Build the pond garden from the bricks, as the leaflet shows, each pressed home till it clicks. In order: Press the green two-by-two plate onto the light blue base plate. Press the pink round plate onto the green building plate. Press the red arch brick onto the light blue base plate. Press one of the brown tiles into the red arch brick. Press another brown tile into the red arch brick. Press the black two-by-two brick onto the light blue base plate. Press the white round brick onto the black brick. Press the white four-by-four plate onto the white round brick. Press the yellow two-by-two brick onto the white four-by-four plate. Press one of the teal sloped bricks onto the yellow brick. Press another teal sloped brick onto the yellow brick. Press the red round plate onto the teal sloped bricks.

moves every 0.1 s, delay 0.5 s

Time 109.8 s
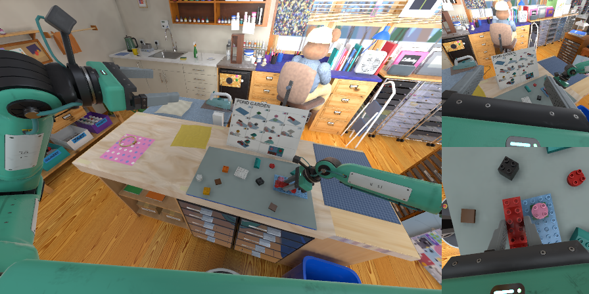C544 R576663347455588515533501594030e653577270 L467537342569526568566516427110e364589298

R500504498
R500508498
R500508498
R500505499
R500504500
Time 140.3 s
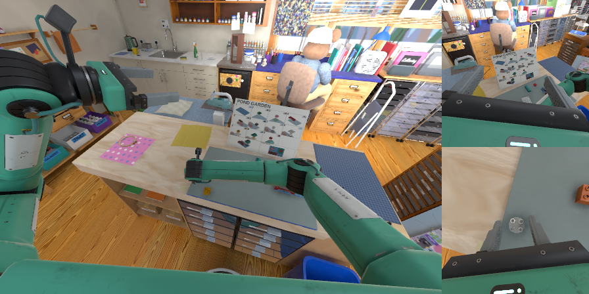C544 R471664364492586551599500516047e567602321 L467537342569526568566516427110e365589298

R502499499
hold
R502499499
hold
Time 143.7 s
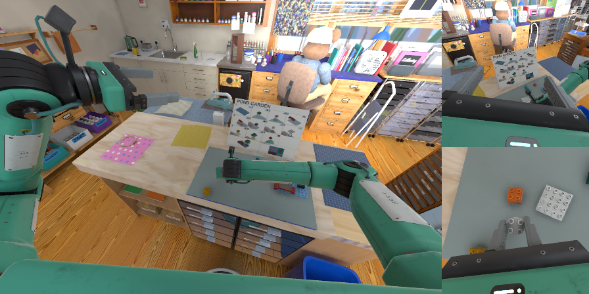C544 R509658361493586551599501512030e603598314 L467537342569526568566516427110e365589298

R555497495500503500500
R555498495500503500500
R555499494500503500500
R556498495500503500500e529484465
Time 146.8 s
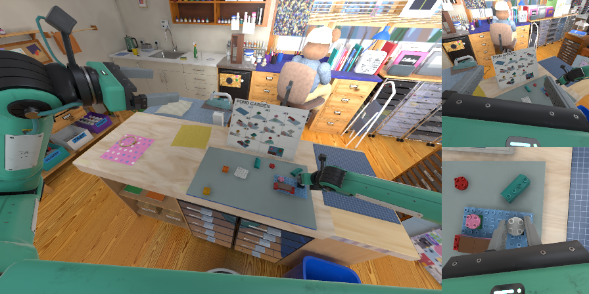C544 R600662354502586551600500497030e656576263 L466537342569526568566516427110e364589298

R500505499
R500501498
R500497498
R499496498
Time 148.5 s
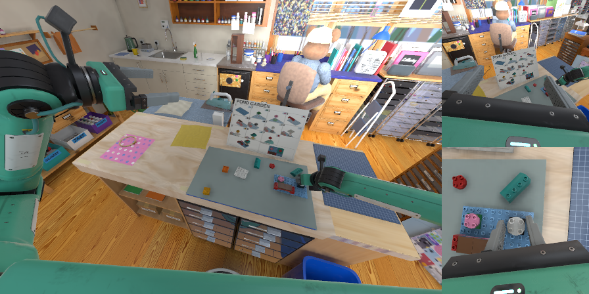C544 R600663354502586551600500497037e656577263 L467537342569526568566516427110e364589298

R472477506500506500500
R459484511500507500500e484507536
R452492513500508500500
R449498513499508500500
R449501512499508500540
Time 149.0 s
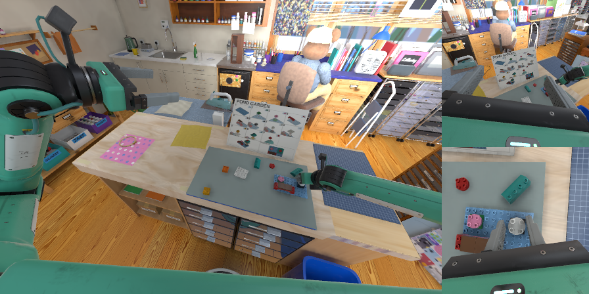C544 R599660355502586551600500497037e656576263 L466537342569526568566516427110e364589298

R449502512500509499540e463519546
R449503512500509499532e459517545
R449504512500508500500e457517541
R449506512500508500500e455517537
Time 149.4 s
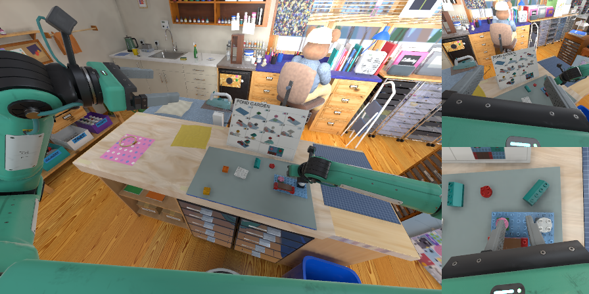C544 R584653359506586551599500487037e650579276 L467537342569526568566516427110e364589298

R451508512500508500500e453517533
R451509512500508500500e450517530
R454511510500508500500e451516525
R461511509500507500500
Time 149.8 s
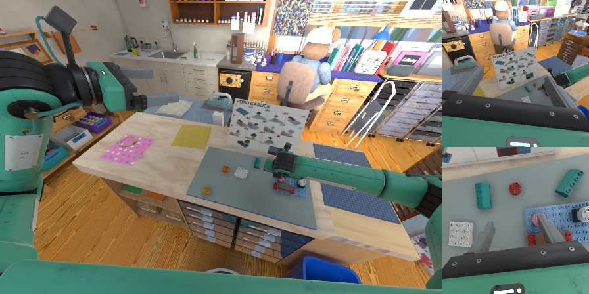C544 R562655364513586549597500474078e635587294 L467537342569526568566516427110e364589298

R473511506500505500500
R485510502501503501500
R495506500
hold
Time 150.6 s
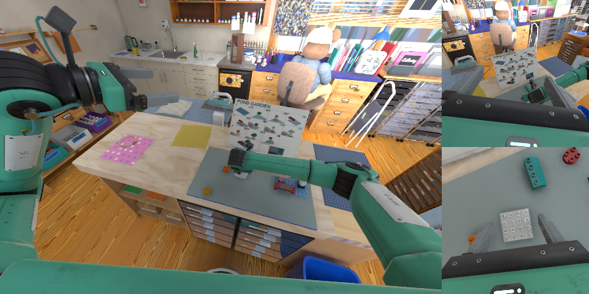C544 R528663373523587544589500455080e601599314 L467537342569526568566516427110e365589298

hold
R502499499
R503499499
hold
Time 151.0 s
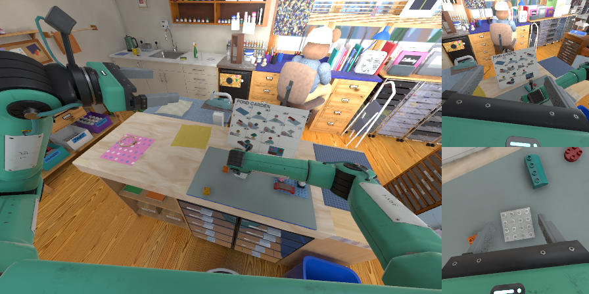C544 R528664373523587544589500454080e600600314 L467537342569526568566516427110e365589298

hold
hold
R501505500500499500500
R501511500500498500500
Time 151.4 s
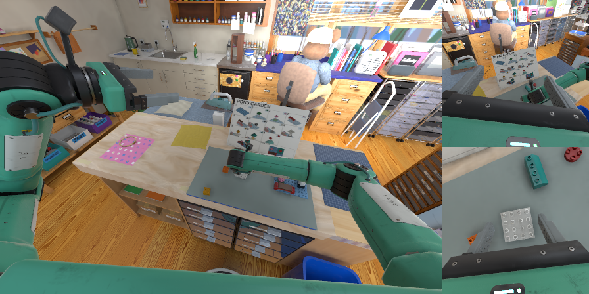C544 R528664373523587544589500454080e601600314 L467537342569526568566516427110e365589298

R501514500
R501513499
R501510498
R501505499
hold
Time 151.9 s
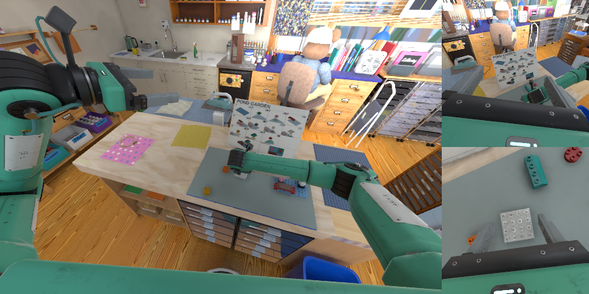C544 R529665373523587545589500455080e601600314 L467537342569526568566516427110e365589298

R500500499
R500499499500500500460
R501499499500500500460
R501499499500500500460
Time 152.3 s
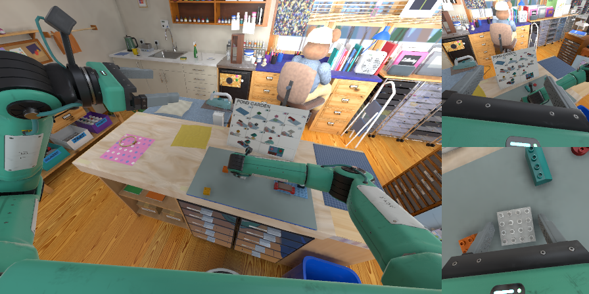C544 R529670373522587545590500456080e600602313 L467537342569526568566516427110e365589298

R501499499500500500460
R501498499500500500490
R502492498500500500490
R506484497500499500490
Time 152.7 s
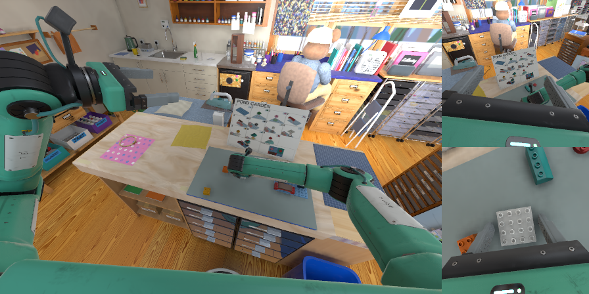C544 R528671374522587545590500456080e600603313 L467537342569526568566516427110e365589298

R518477494
R531475491500498501500
R541478488500497501500e541482485
R547482487500497500500e544480481
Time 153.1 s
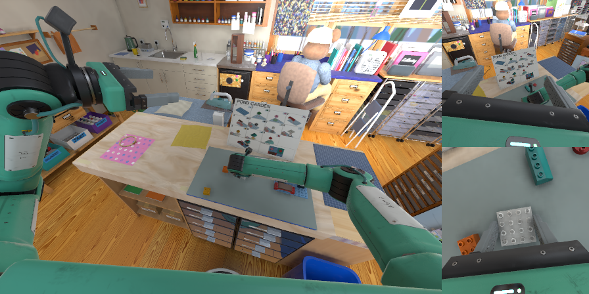C544 R529671374522587545590500456062e600603313 L467537342569526568566516427110e365589298

R549486486500497500500
R549488485500497500500
R549490486500497500500
R550492486500497500500
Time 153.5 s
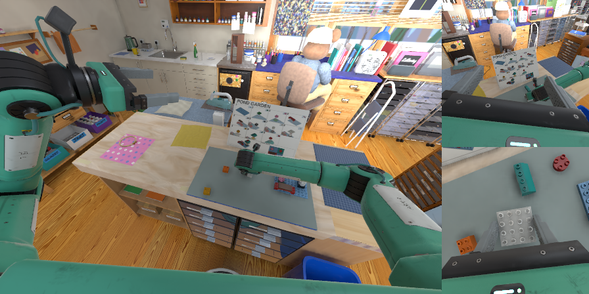C544 R538661371520587545591500458062e609598311 L467537342569526568566516427110e365589298

R550493486500497500500
R550494485500497500500e533482464
R550496485500498500500e530480464
R549498486500498500500
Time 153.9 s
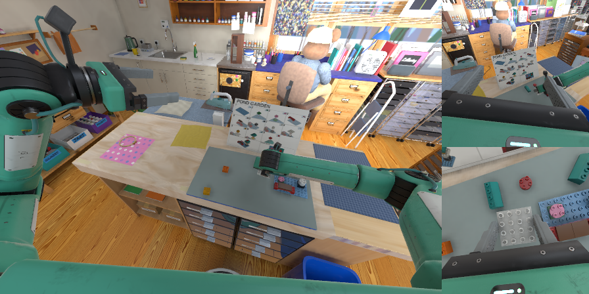C544 R558655365518587546593501463062e628591301 L467537342569526568566516427110e364589298

R547501487500497500500
R541504487500497500500
R529506491
R516507495500499499500
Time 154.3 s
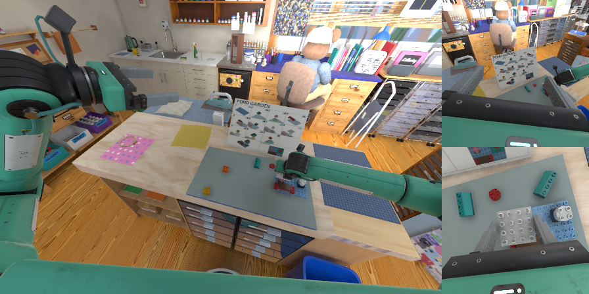C544 R579653360516587547594501467062e643584285 L466537342569526568566516427110e364589298

R507505498
hold
hold
R499498498
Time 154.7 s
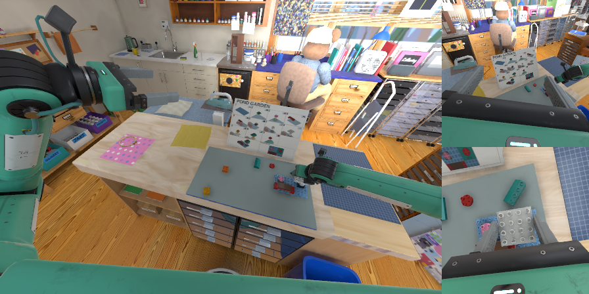C544 R598654355514587548596501471062e653578269 L466537342569526568566516427110e364589298

R499499498
R500502499
R500505500
R500506500
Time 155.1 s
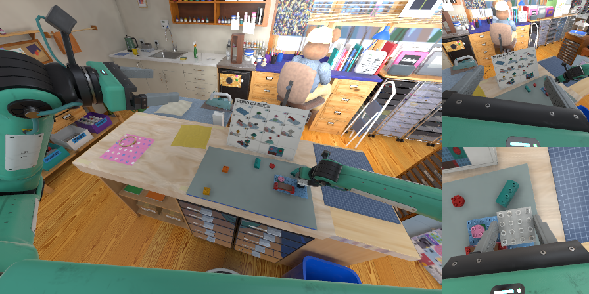C544 R601656354515587548596500471062e655577266 L467537342569526568566516427110e364589298

R499505500
R499505499
R499505499
R500506498
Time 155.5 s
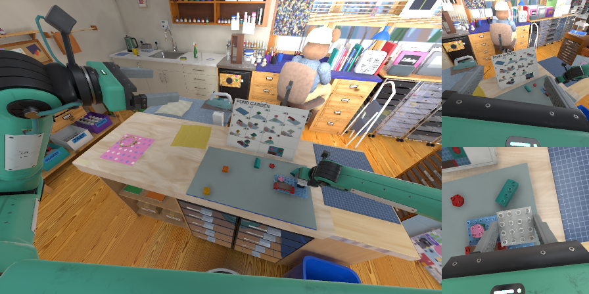C544 R601657354515587548596500471062e655578266 L467537342569526568566516427110e364589298

R500508498
hold
R500504498
R500501498
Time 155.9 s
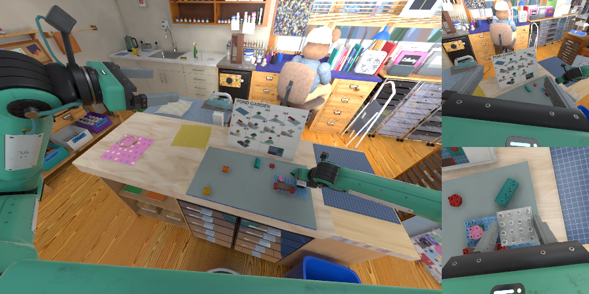C544 R601659355515586548596500471062e654579266 L467537342569526568566516427110e364589298

R500497498
R500496498
hold
hold
R499498499
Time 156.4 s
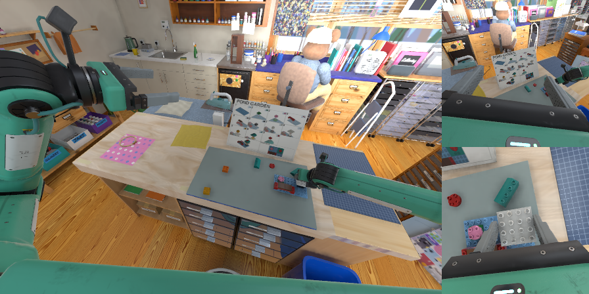C544 R601660355515586549596500471062e654579267 L467537342569526568566516427110e364589299

hold
hold
R499499499
R498499499
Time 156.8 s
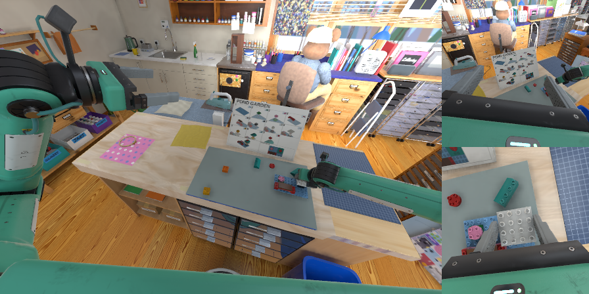C544 R601659354515587548596500471062e654579266 L467537342569526568566516427110e364589298

hold
R499498499
hold
hold
hold
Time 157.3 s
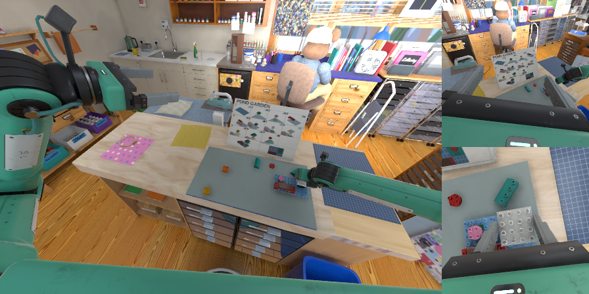C544 R601659355515587548596500471062e654579266 L467537342569526568566516427110e364589298

R500500499
R500501499500500501510
R499501499500500501506
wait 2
R500498499
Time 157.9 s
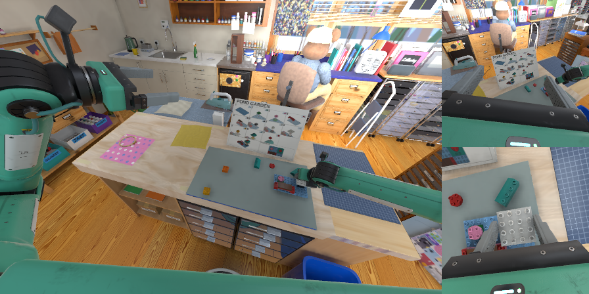C544 R600659355515587548596500471062e654579267 L467537342569526568566516427110e364589298

R500492499e500495502
R497484498e500494502
R484480497e498495508
R470482497500499500500
R457488497500498500500
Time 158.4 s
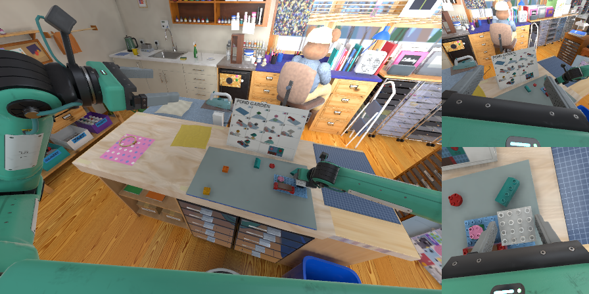C544 R600659355514587548596500471068e654579266 L467537342569526568566516427110e364589298

R451495496500498499479
R447498495500498499500
R447499495500498500500e476515535
R448500495e474514535
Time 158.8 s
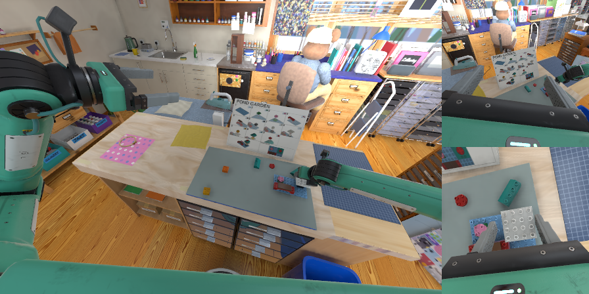C544 R598654354514587548596500471068e654577267 L466537342569526568566516427110e364589298

R449501495500498500500e471515534
R448502494e468516534
R448502494500498500500e465516533
R448502495500498500500e463516531
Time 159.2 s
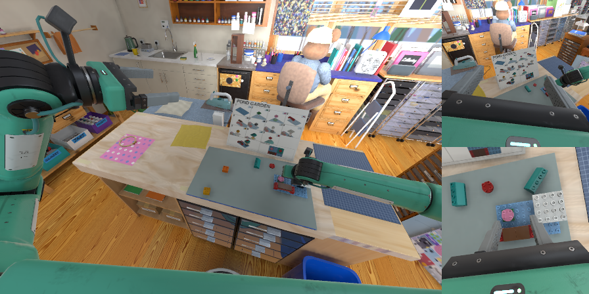C544 R578651353513587548597500474047e648582279 L467537342569526568566516427110e364589298

R448503495500498500500e460516529
R448504495500498500500e458515528
R449504495500498500500
R449504495500498500500
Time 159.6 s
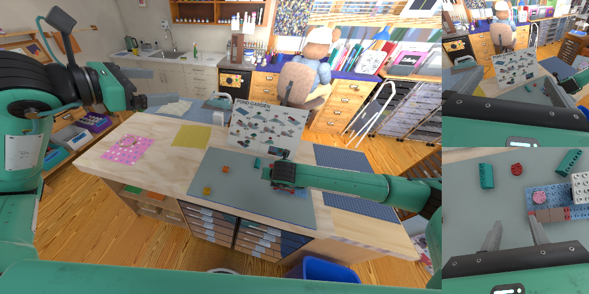C544 R556652351512587548597500476047e636588293 L467537342569526568566516427110e364589298

R449504494500498500500
R449505494500498500500
R449506495500497500500e453510515
R450507495e453508512
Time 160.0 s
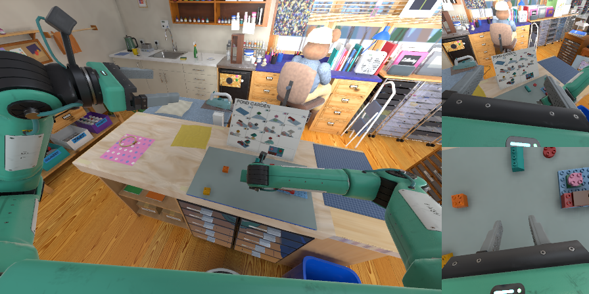C544 R534653349510587549598500479047e619595306 L467537342569526568566516427110e365589298

R451508495500498501500e454508509
R454510494500498501500e456505508
R461511495e461495510
R472510497501499501500e471494507
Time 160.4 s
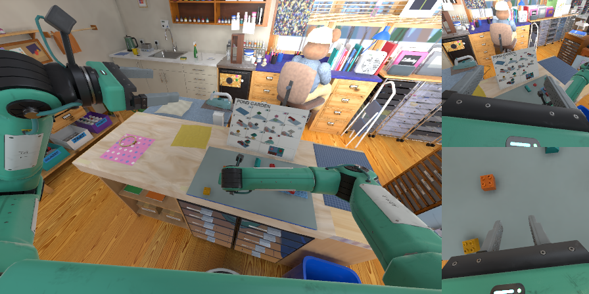C544 R512655347509587548598499482047e599601314 L467537342569526568566516427110e365589298

R485509498
R495506498500499500500
hold
hold
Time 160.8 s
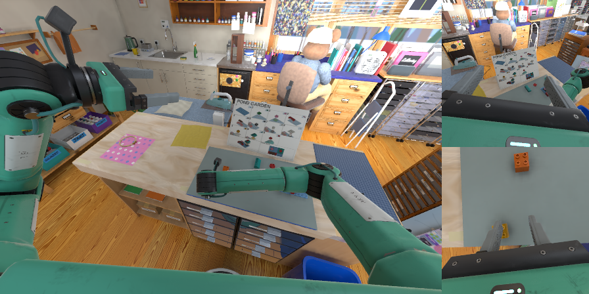C544 R491660345508587548599500485047e579604319 L467537342569526568566516427110e365589298

hold
hold
hold
R502499499
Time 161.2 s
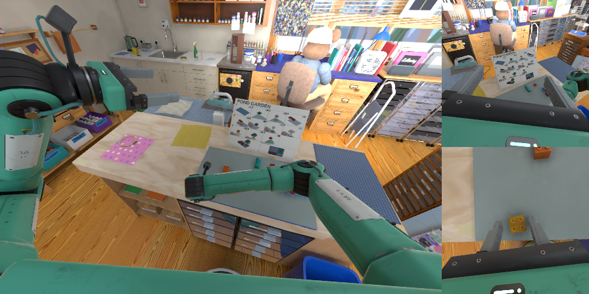C544 R482664344507587549599500486047e571604320 L467537342569526568566516427110e365589298

hold
R502499499
hold
hold
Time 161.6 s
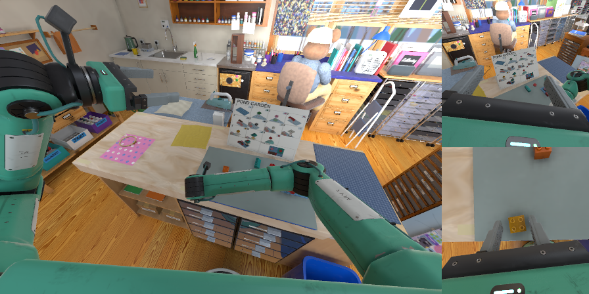C544 R482664344507587549599500486047e570604320 L467537342569526568566516427110e365589298

R501504499
R502509499500499500500
R502511499
R501510499
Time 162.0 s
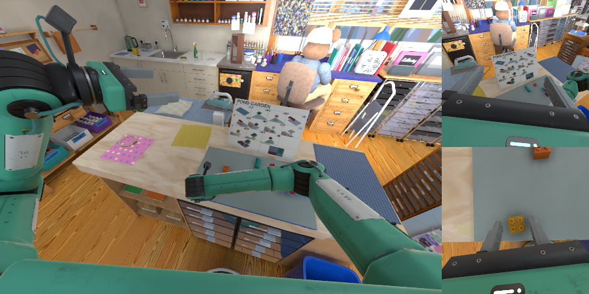C544 R482664344507587549599500486047e571604320 L467537342569526568566516427110e365589298

R501507499
R501504499
hold
R501500499
R501499499500500501460
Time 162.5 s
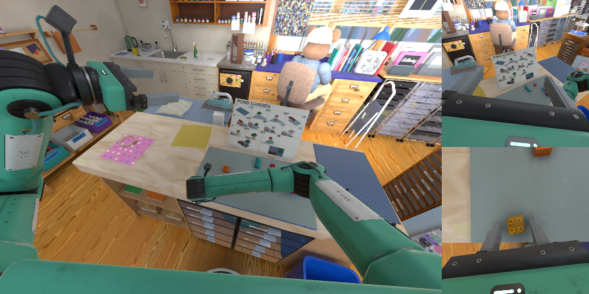C544 R483667345507587549599500487047e571605319 L467537342569526568566516427110e365589298

R501499499500500501460
R501499499500500500465
hold
R501498499
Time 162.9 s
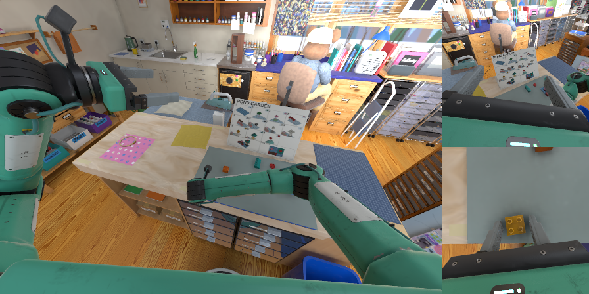C544 R483670344507587549599500487047e571606319 L467537342569526568566516427110e365589298

R503491499
R507484500
R522479501500501500500
R538477501500502500500
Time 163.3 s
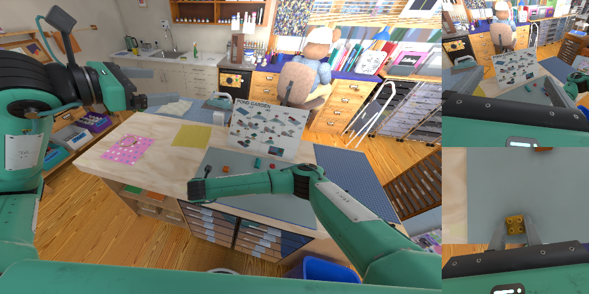C544 R483670345506587549599500487030e571606319 L467537342569526568566516427110e365589298

R549479502500503500500
R554483503e549484495
R555487503500502500500e550484491
R555488503500502500500e550485487
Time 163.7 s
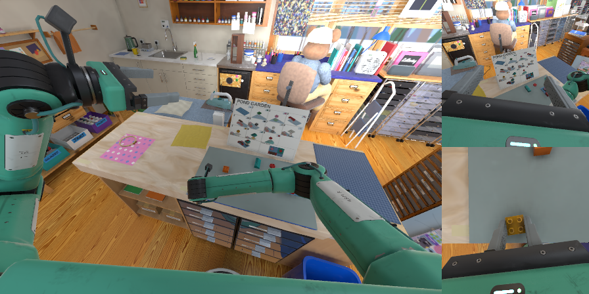C544 R484666345506587549599500487030e573605319 L467537342569526568566516427110e365589298

R555490503500502500500e549486483
R555491503500503500500e548485480
R556492503e547484477
R556493503500502500500e546485473
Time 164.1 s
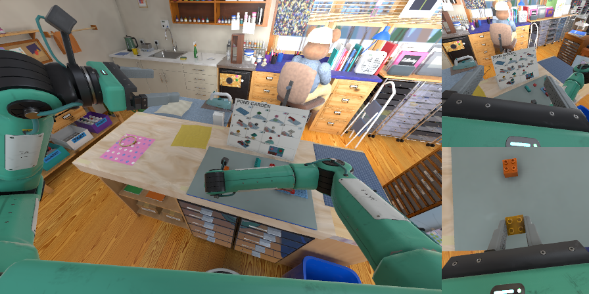C544 R503658346508587549599500484030e591599319 L467537342569526568566516427110e365589298

R556494503500502500500e544485470
R556494503500503500500e541483469
R557496503e539482467
R556496503500502500500
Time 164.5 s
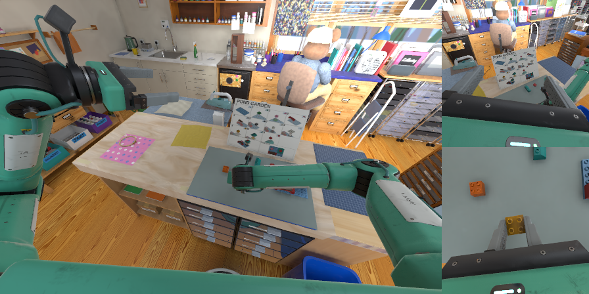C544 R526654348509587548598500481030e612592312 L467537342569526568566516427110e365589298

R556496503500502500500
R556497502500503500500
R556499502e525484465
R555500503501502500500
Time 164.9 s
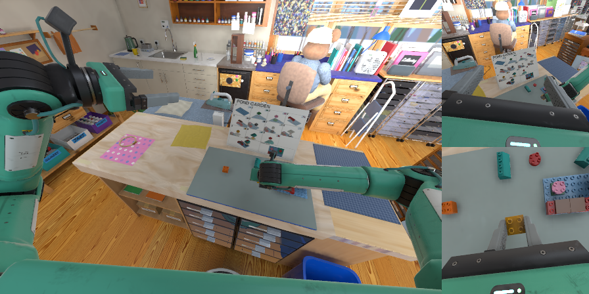C544 R549651350511587548598500478030e631586299 L467537342569526568566516427110e364589298

R552501503500502500500
R546503502500502500500
R533505502
R519506500
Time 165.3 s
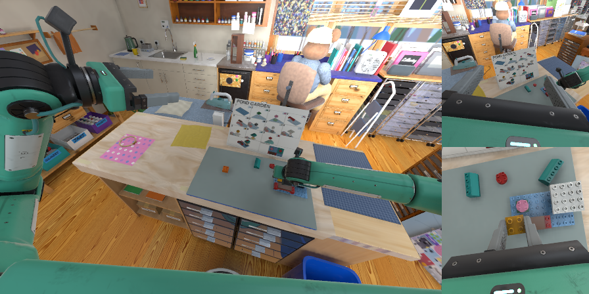C544 R573650352512587547597500475030e646579283 L467537342569526568566516427110e364589298

R508504500500501499500
hold
hold
hold
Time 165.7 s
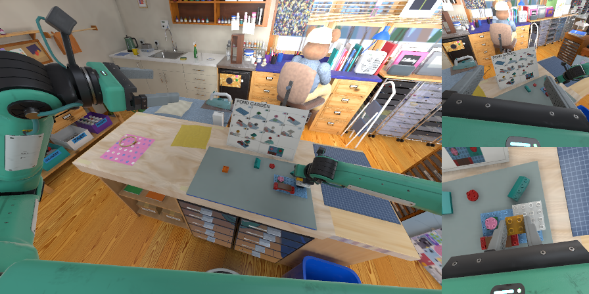C544 R595651354513587547596500472030e654574269 L466537342569526568566516427110e364589298

hold
hold
R499499499
R498499499
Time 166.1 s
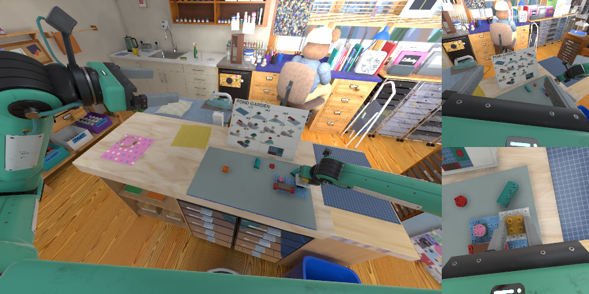C544 R601653354514587547596500471030e655574267 L466537342569526568566516427110e364589298

hold
hold
hold
R500503499
R500506499
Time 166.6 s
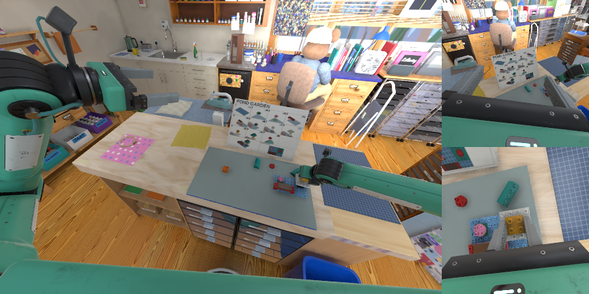C544 R601653354515587547596500471030e655574267 L467537342569526568566516427110e364589298

R499507500
R499506500
R500505499
R500505498
R500506498500499500500
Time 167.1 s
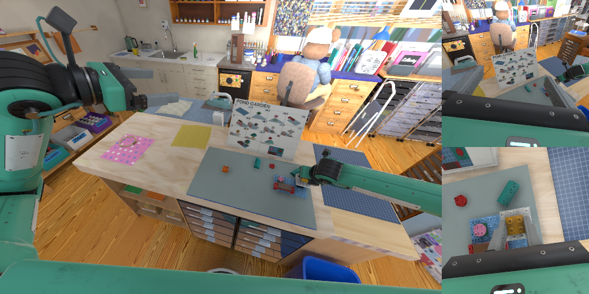C544 R600654354515587547596500471030e655574267 L467537342569526568566516427110e364589298

R500508498
hold
R500505498499500501500
R500501498e499498503
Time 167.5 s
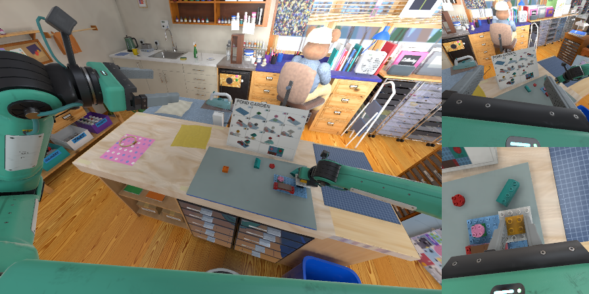C544 R600657354515587548596500471030e655575268 L467537342569526568566516427110e364589298

R500497498e500496502
R500496498
hold
R499497499
hold
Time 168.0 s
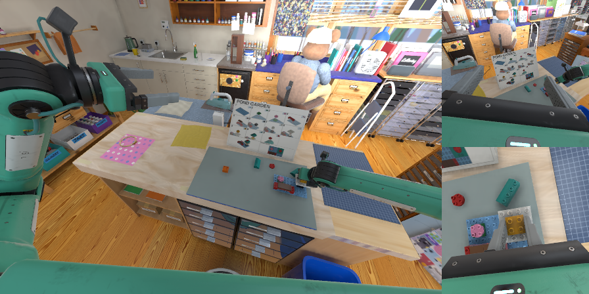C544 R601657355514586548596500472030e655576268 L467537342569526568566516427110e364590299

hold
hold
R500500499
R500501499500500500510
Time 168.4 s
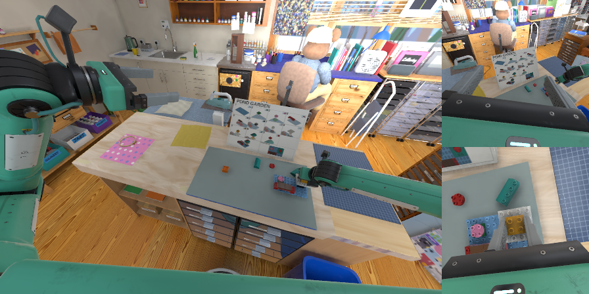C544 R600656354514587547596500472030e655574267 L467537342569526568566516427110e364589298

R499501499500500500507
R499498499
R500491498
R500484499500501500500
R500482500500507500500
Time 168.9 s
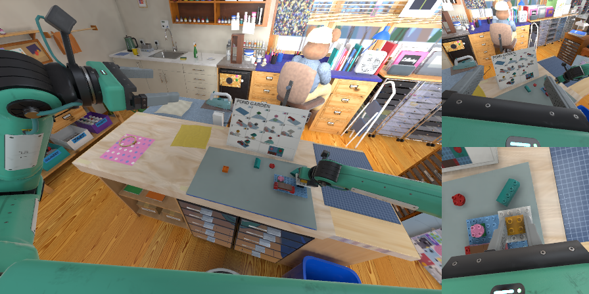C544 R600656354514587547596500472030e655574267 L467537342569526568566516427110e364589298

R501485501500513500500
R502489503500516500500
R502491506500518500540
R503493506500519500540
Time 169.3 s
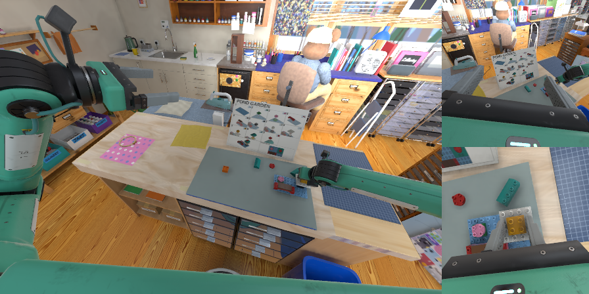C544 R600655354514587547596500472037e655574267 L467537342569526568566516427110e364589298

R503494506500519499532e490503520
R503494506500520499500e489500522
R502494506501520500500e489502520
R502495506500519500500
